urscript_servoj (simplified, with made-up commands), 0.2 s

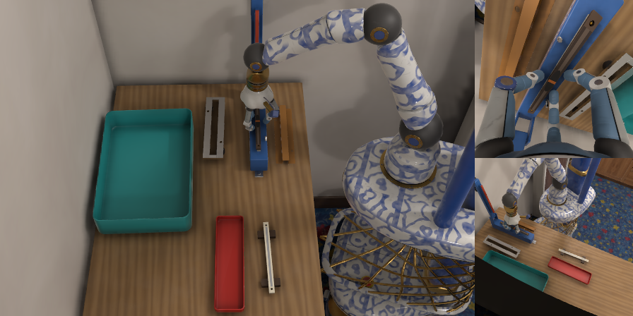R joints 12 23 19 102 -9 56 -9, 510 26 76, 1 0 -100, 94 33 1, 37, tips 0 -27 147, 23 14 147, -23 13 147. Torso joints 398. Camera 159 1132 1448, 21 -56 -80, -94 -33 -2
servoj([0.2092, 0.4004, 0.3341, 1.7783, -0.1554, 0.9822, -0.1503])
rq_move(188)
set_thumb([0.000, -0.027, 0.147])
set_index([0.023, 0.014, 0.147])
set_middle([-0.023, 0.013, 0.147])
set_torso([0.398])

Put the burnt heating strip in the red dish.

rq_move(198)
set_thumb([0.000, -0.024, 0.148])
set_index([0.021, 0.012, 0.148])
set_middle([-0.021, 0.011, 0.148])
